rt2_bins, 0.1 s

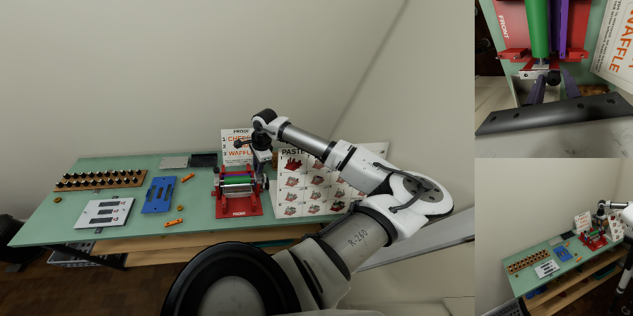R 666 -123 147, 0 1 -100, 98 22 0, 35. Base. Camera 250 -6 656, 68 -5 -73, -8 -100 0

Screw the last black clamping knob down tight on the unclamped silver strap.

0 128 128 128 126 129 172 174 128 128 128
